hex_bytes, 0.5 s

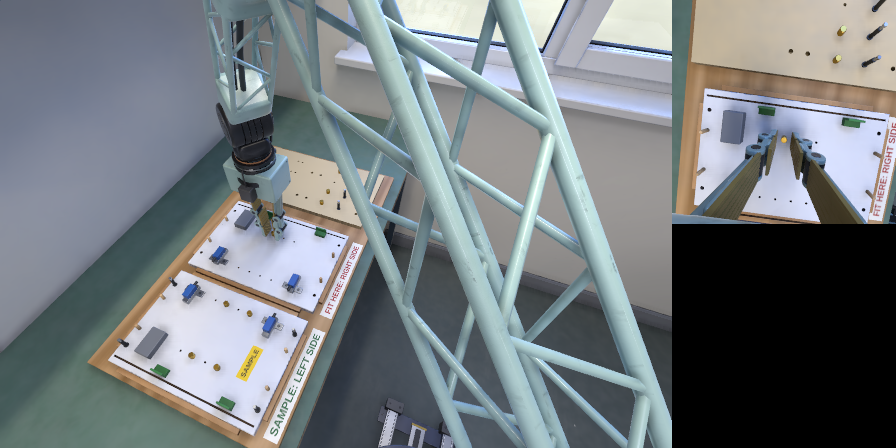R -174 691 545, 0 100 0, 93 0 -38, 26. Camera 750, 0 78 63, 100 0 0

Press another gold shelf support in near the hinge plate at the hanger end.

A0D87D643800800800D98
